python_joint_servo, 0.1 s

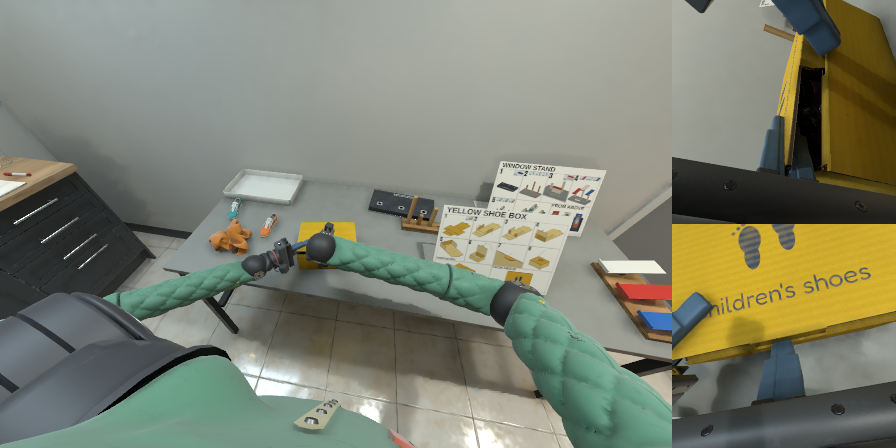R joints 55 9 -89 107 -153 87 75, 593 254 901, 46 18 -87, 36 -93 0, 0. L joints -14 59 -21 116 -132 -11 -87, 622 341 908, 83 -55 -7, -11 -5 -99, 2. Torso joints 815. Base. Head 21 45. Camera 136 36 1577, 66 25 -71, 36 -93 0
right.servo_j([0.963, 0.151, -1.552, 1.868, -2.679, 1.525, 1.300])
right.gripper.move(0.000)
left.servo_j([-0.243, 1.027, -0.365, 2.030, -2.311, -0.185, -1.518])
left.gripper.move(0.002)
torso.move(0.815)
base.move(0.000, 0.000, 0.000)
head.move(0.365, 0.777)

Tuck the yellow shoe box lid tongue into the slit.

right.servo_j([0.978, 0.145, -1.528, 1.873, -2.630, 1.552, 1.286])
left.servo_j([-0.235, 1.040, -0.380, 2.030, -2.308, -0.187, -1.505])
left.gripper.move(0.000)
head.move(0.364, 0.776)
